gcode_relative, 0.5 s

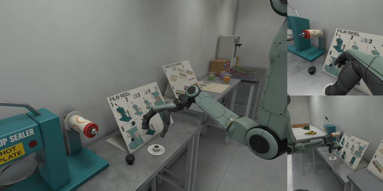R 520 36 875, 3 49 -87, 97 20 14, 82, tips 20 6 149, 28 106 150, 5 106 150, -16 107 145. Base. Camera 49 597 1297, 66 -69 -32, -73 -69 -1

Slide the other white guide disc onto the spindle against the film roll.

G91 G1 X-11.7 Y-33.1 Z-34.2 A5.2 B8.3 C-8.9 S81.7
